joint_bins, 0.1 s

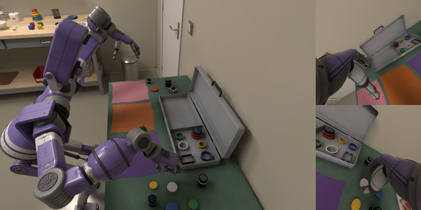R joints 135 78 -88 105 -110 72 -137, 555 -401 900, 0 0 -100, 97 -25 0, 53, tips 15 13 124, 24 81 125, 6 81 126, -10 40 66. L joints 164 38 -69 104 96 -110 68, 440 109 1166, 0 0 -100, -100 0 0, 96, tips 15 12 123, 21 -106 124, 4 -106 125, -13 -107 122. Torso joints 263. Base. Camera 437 -832 1613, 14 76 -64, 98 -18 0

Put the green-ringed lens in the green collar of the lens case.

127 141 130 132 131 126 120 141 128 128 128 128 128 128 128 128 128 128 128 128 128 128 128 128 128 128 128 255 128 128 128 128 128 128 128 128 128 128 128 128 128 128 128 128
